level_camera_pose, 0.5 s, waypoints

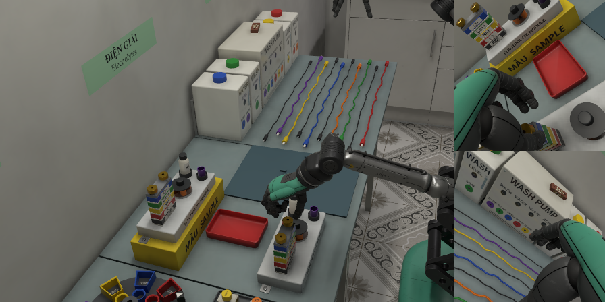R 391 589 1680, 0 100 0, -94 0 35, 96, tips 15 -12 123, 21 106 124, 4 106 125, -13 107 122, -28 104 102. L 76 777 877, 0 100 0, 93 0 -37, 30, tips 15 -24 125, 24 -68 125, 7 -70 125, -10 -40 66, -22 -39 60. Base. Camera 929, -5 56 83, 100 8 0
R598647670500600500406500535096t500500500i500500500m500500500r500500500l500500500 L519694469500600500593500463030t500500500i500500500m500500500r500500500l500500500 B500500500

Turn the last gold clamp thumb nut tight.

R597648670500600500406500535096 L517695460500600500593500463030t500498500i500498501m500501501r500500499
